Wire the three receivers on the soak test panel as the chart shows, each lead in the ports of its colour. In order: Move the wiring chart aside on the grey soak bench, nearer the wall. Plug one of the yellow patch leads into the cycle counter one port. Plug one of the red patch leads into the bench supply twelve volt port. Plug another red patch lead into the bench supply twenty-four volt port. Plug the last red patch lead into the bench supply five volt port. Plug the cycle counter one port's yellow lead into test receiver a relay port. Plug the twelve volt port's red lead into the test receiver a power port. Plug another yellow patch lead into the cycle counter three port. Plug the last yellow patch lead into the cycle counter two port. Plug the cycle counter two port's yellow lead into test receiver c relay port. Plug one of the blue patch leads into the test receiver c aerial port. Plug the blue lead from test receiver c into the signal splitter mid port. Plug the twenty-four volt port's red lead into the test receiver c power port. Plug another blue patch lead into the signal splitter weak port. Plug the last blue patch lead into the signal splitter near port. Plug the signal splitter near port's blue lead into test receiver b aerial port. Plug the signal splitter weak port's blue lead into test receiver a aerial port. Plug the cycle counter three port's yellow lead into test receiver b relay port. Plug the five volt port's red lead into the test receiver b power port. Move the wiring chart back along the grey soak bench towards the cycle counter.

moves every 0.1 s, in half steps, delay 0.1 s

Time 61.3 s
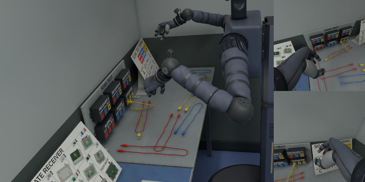C525 R514636731445575463428479566013t515527624i515566626m506544574r490540566l479539560e628635763 L499653577515588546596499471018t515476624i516431625m506456574r490460566l479461560e569645499

L478550591535494491500t501490497i501511497m500500499r500500499l500500498
L482550590532494495500t500499500i500501500m499500500r500499500l500500499e464522518
L482550590524494495500t501490498i501509498m500500499r500500499l500500499e459564539
L480548597514496497500t501483495i502516495m500500497r500500497l500500497e449590559
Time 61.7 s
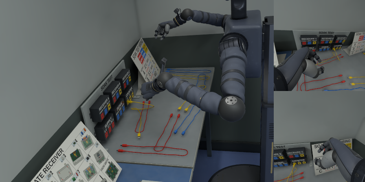C525 R514636731445575464428479566013t515527624i515566626m506544574r490540566l479539560e628635763 L494665600519570569597499474006t516469623i516439624m506456574r490460565l479461559e562644501

L479546599t500499500i500502500m501500500r500501500l500500501e447596575
L482548601501500502500t499509503i498490503m500500502r500500502
L482546601m500500502r500500502l500500502
L482546601499498503500
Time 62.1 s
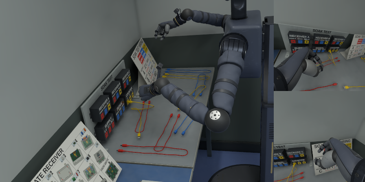C525 R514636731445575464428479566013t515527624i515566626m506544574r490540566l479539560e628635763 L490675620520566573597499475002t516466623i516441624m507457573r490460565l478461559e552664516

L483546600496496501500
L483548600496494501500
L483548598496494501500
L483548598496494501500
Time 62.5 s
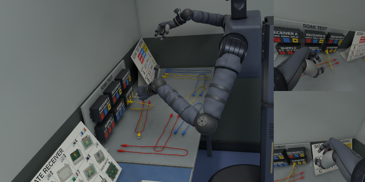C525 R514636731445575464428479566013t515527624i515566626m506544574r490540566l479539560e628635763 L487685641518567572597499476011t515472625i515435626m506456574r490460566l478461559e545678537

L483548598494494502500
L485550597494494502500
L485550597494492502500
L485552597494492502500
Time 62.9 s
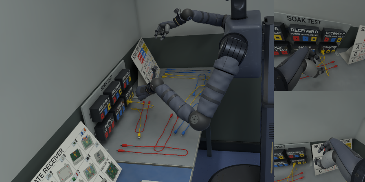C525 R514636731445575463428479566013t515527624i515566626m506544574r490540566l479539560e628635763 L483696662515570570598499480011t515472625i515435626m506456574r490460566l478461559e542686558

L484552595494492502500e492504595
L481556594492492503500e491496593
L480558580494492502500e497494584
L481560558496494501500
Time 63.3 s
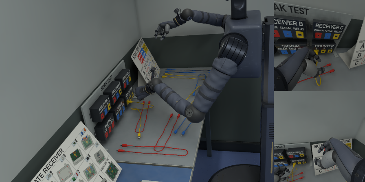C525 R514636731445575463428479566013t515527624i515566626m506544574r490540566l479539560e628635763 L479707683511573568599500485011t515472625i515435626m506456574r490460566l478461559e540687578

L482554532
L485544512
L490528502
L496512500500498500500
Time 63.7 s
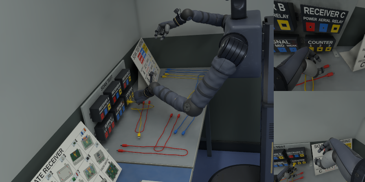C525 R514636731445575463428479566013t515527624i515566626m506544574r490540566l479539560e628635763 L476719691509574567599500487011t515472625i515435626m506456574r490460566l478461559e541686588

hold
hold
L501502515
L502508529m500500501
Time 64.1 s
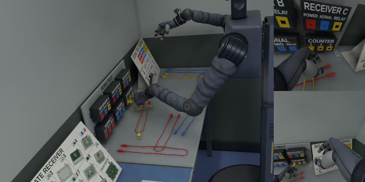C525 R515636731445575463428479566013t515527624i515566626m506544574r490540566l479539560e628635763 L475720691508574567599500488011t515472625i515435626m506456574r490460566l478461559e541686589

L504522539
L506534538500498500500e499490537
L505538526e491488521
L502532510m500500499e486488507
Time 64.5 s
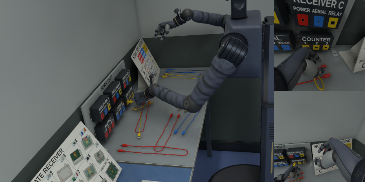C525 R514636731445575463428479566013t515527624i515566626m506544574r490540566l479539560e628635763 L476724698508574567599500488012t515472625i515435626m506456575r490460566l478461559e541684596

L501524502e489492500
L503516501e491496499
Lr500499500
hold
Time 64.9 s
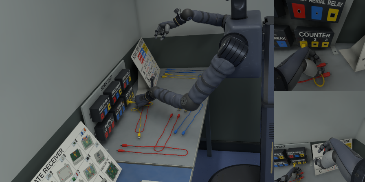C525 R514636731445575463428479566013t515527624i515566626m506544574r490540566l479539560e628635763 L476729699507574567599501489012t515472625i515435626m506456574r490460566l478461559e538682597

L503506501m499501500
Lt500494500i501506500
Lr500501500
Lt500494500i501506500
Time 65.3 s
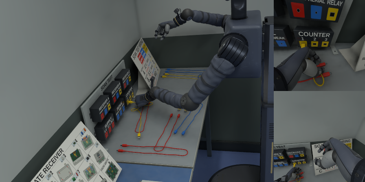C525 R515636731445575463428479566013t515527624i515566626m506544574r490540566l479539560e628635763 L476729700507574567599501489010t515471625i515436626m506457574r490459566l478461559e538682597

Lt499494500i500506500m501499500
Lt499494500i500506500
Lt499497499i500503499
Lt500486496i502514496m500500499r500500499l501500499
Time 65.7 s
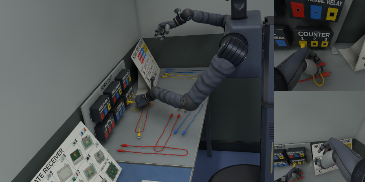C525 R515636731445575463428479566013t515527624i515566626m506544574r490540566l479539560e628635763 L476729700507574567599500489002t516466625i516442627m506456574r490460566l478461559e538682597

Lt501477491i504523491m500500497r500500497l501500497
Lt502472489i505528488
Lm500500497r500500497l501500497
Lm500500497r500500497
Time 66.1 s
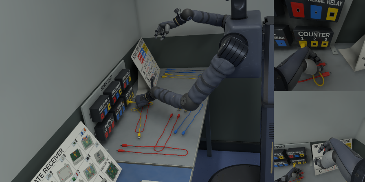C525 R515636731445575463428479566013t515527624i515566626m506544574r490540566l479539560e628635763 L476729700507574567599500489000t515464625i517443626m506456572r490460564l479461558e538682597

Lm500500497l500500498
Lm500500497r500500497l500500498
hold
Lm500500497r499500497l500499498
L504496499
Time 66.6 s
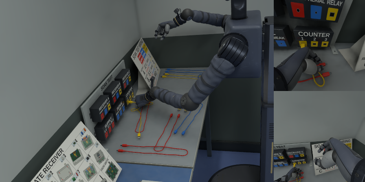C525 R515636731445575463428479566013t515527624i515566626m506544574r490540566l479539560e628635763 L476729700507574567599500488000t515464625i517444626m506456567r491460560l479461554e538682597

L509480497m500500497r500499497l500499498
L519452495500494500500
L531420491500482500500t503476491i503524490m500499498r500499498l500499499
L535400485500472500500t503478492i503521491r499499499l500499499e532522495
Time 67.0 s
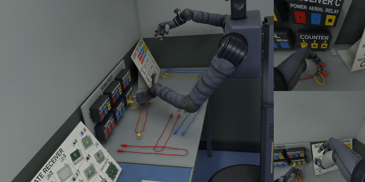C525 R514636731445575463427479566013t515527624i515566626m506544574r490540566l479539560e628635763 L478724699507574567600500490000t514464625i517444626m506456564r490459557l479459552e539684594

L535396479500466500500t504476491i503524490r499499499e531518503
L523408459500462500500t505474490i503526488e529516502
L502432431500460500500t506473489i504527487r500499499e512510481
L482458411500460500500e496506461
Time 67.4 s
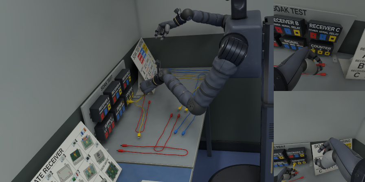C525 R515636731445575463428479566013t515527624i515566626m506544574r490540566l479539560e628635763 L484702692489574566599500517000t511464625i516443626m506455563r490458556l478458551e546688594

L468484403500460500500e484502451
L463502401500462500500e485500448
L461506401500462500500e496502455
L461508401500462500500t506476491i505524490e501504461
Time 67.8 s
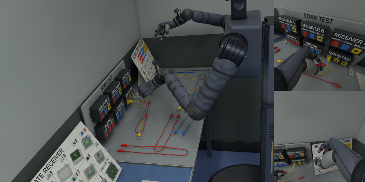C525 R514636731445575463427479566013t515527624i515566626m506544574r490540566l479539560e628635763 L477699671470574560590500544000t511464625i516444626m506455563r490457556l478458551e544689584

L460510404499462498500t506474489i505526488e489496457
L460510402497460499500t506476491i505524490e485492461
L458508403498460501500t506474490i505526488e500498472
L460512404500462500500t506476491i505524490e515508484
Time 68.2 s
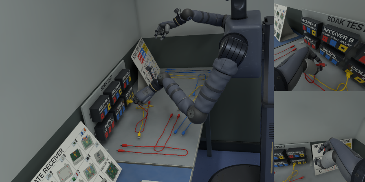C525 R514636731445575463428479566013t515527624i515566626m506544574r490540566l479539560e628635763 L467701650455574549574500568000t511464625i516443626m506455563r490457556l478458551e543689575

L464510407500462500500t506479492i504522491e512506487
L463510405500462500500t505481493i503520492m500499499e503502486
L458510404498462501500t505478492i504522491e497498486
L457514407498462501500t504485496i503515495e493496492
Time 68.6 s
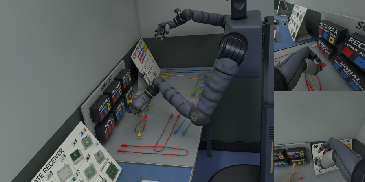C525 R515636731445575463428479566013t515527624i515566626m506544574r490540566l479539560e628635763 L459703629443574535552499585000t512464625i516443626m506455563r490457556l478458551e545690571

L454518410500462500500t504484495i503516494e489492498
L452526428500468500500t504485496i502515495e484492504
L451536454500478500500
L456542480500488500500t504483494i503517493
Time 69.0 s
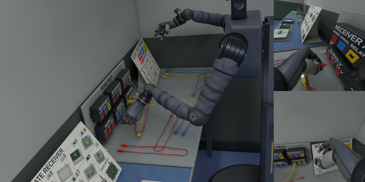C525 R515636731445575463428479566013t515527624i515566626m506544574r490540566l479539560e628635763 L448708611436574520529500596001t512464625i516443627m506454562r490457556l478458551e543688570

L465538498t504480493i504520492
L477530506t504478492i504522491
L485518506t504476490i502524489
L491510503t505479492i501522491
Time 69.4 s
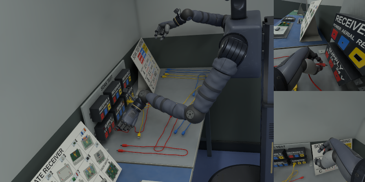C525 R514636731445575463428479566013t515527624i515566626m506544574r490540566l479539560e628635763 L441716610435574518526500597000t511463625i517443626m506454562r490457556l478458551e540687574

Lt505485496i503515495
Lt505486496
hold
hold
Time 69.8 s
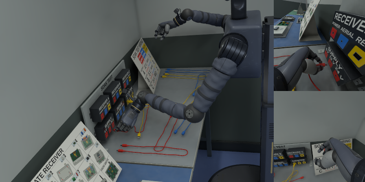C525 R514636731445575463428479566013t515527624i515566626m506544574r490540566l479539560e628635763 L441717611435574518526500597000t512464625i517443627m506454562r490457556l478458551e539686575

L498500501500494500500
L496498501500488500500
L496496501500486500500
L496498501500488500500
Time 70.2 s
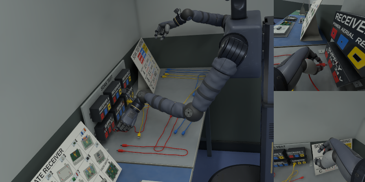C525 R514636731445575463428479566013t515527624i515566626m506544574r490540566l479539560e628635763 L440716611434574514521500598000t513464625i517443627m506454562r490457556l478458551e539686577

L498498501500492500500
hold
hold
hold
L496500506500492500500
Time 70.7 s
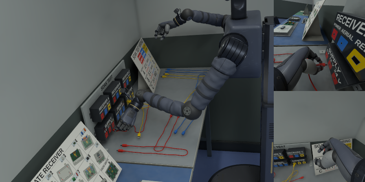C525 R514636731445575463428479566013t515527624i515566626m506544574r490540566l479539560e628635763 L440716611434574511516500599000t513464625i517443627m506454562r490457556l478458551e537685580

L491502510500486500500
L488500509500488500500
L491500503
L492500501
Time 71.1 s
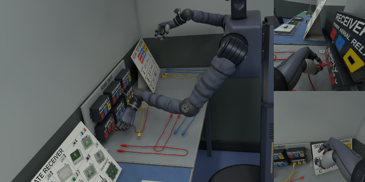C525 R514636731445575463428479566013t515527624i515566626m506544574r490540566l479539560e628635763 L438716612433574506509500600000t513464625i517443627m506454562r490457556l478458551e535683585

L494500500
L494500502
L492500503t504483494i502517493
Lt504480493i502520492
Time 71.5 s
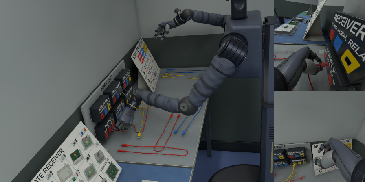C525 R515636731445575463428479566013t515527624i515566626m506544574r490540566l479539560e628635763 L437716612433574506508500600000t512464625i517443627m506454562r490457556l478458551e534682586

Lt505478492i503522491
Lt506476491i504525489
L498502501t507474490i505527488
Lt508473489i506528487
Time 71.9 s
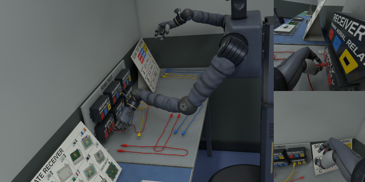C525 R515636731445575463428479566013t515527624i515566626m506544574r490540566l479539560e628635763 L436716612433574506508500600000t510463625i516443626m506454562r490457556l478458551e534682586

hold
L497500503i505528487
L496502501
hold
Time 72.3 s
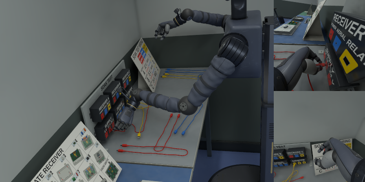C525 R515636731445575463428479566013t515527624i515566626m506544574r490540566l479539560e628635763 L436716612433574506508500600000t511463624i516443626m506454562r490457556l478458551e534682586

hold
L494502502
hold
hold
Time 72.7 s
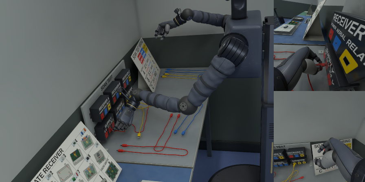C525 R515636731445575463428479566013t515527624i515566626m506544574r490540566l479539560e628635763 L436716612433574506508500600000t510463624i516443626m506454562r490457556l478458551e534681587

hold
L495502504500494500500t509469486i506533483
L494502507500488500500t510468485i507534482
L491502510502486499500
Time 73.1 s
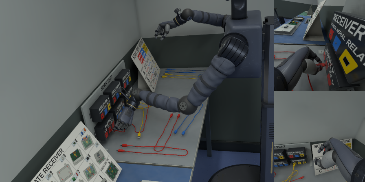C525 R515636731445575463428479566013t515527624i515566626m506544574r490540566l479539560e628635763 L436716612433574505507500600000t510462624i516443626m506454562r490457556l478458551e533681587

L488500509502488499500
L488502509503490501500
L486502507503494501500
L485502506502500499500
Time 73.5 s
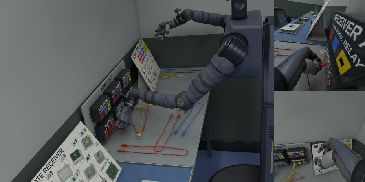C525 R515636731445575463428479566013t515527624i515566626m506544574r490540566l479539560e628635763 L436716613433575499498499600000t509461624i516443627m506454562r490457556l478458551e531678593

L485500506502504499500
L486500507503498501500
L485502512501490502500t514470486
L485504512500490500500
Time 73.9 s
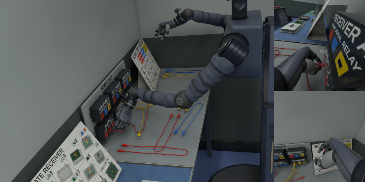C525 R515636731445575463428479566013t515527624i515566626m506544574r490540566l479539560e628635763 L435716613433575498495498600000t507460623i516442627m506454562r490457556l478458551e530677594

L487506511
L487508505503506501500t516472487
L485506501501516502500
L490504502500510500500
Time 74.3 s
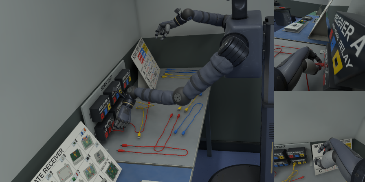C525 R515636731445575463428479566013t515527624i515566626m506544574r490540566l479539560e628635763 L434716614433575496491498600000t507460623i516442627m506454562r490457556l478458551e529674597

L489502506500500500500
hold
Lt517471487
L491504505503500501500
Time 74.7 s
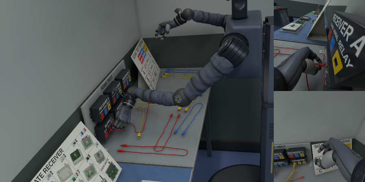C525 R515636731445575463428479566013t515527624i515566626m506544574r490540566l479539560e628635763 L434716614434575497494498600000t508460623i516442627m506454562r490457556l478458551e529675596

hold
hold
L498502501
L504500499
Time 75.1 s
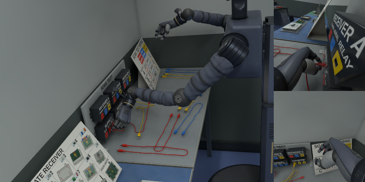C525 R515636731445575463428479566013t515527624i515566626m506544574r490540566l479539560e628635763 L434716614433574497493498600000t508460623i516442627m506454562r490457556l478458551e529675596

hold
Lt512476490i504527488
Lt504492498i501509497
Lt500501500i500499500
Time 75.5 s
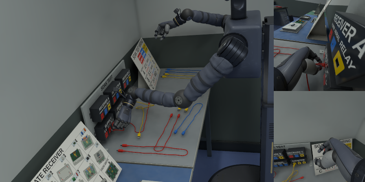C525 R514636731445575463428479566013t515527624i515566626m506544574r490540566l479539560e628635763 L434716614433574498494497600000t509461624i517442627m506454562r490457556l478458551e530676595

Lt500502500i499498500
Lt500503500i499497500
Lt501504500i500497499
Lt504509500i499493498m500501505r500500503l500502504
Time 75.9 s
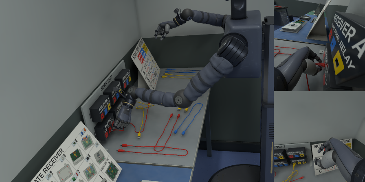C525 R514636731445575463428479566013t515527624i515566626m506544574r490540566l479539560e628635763 L434716614433574498494497600001t509463624i516440627m506454562r490457556l478458551e530676595

Lt505507500i499495498m500502507r500501504l500501503
Lt504504500i499497499m500503506r500502507l501502506
Li499500500m500501505r500501504l501501504
Lt502500500m500499504r500499503l500500503
